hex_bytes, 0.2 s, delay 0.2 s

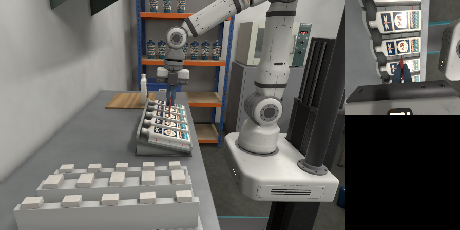R -2 249 796, -7 100 -1, 100 7 1, 4. Base. Camera 383, 1 35 94, 100 -2 0

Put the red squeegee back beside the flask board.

A7882C79E7F28007FFFF8800800800
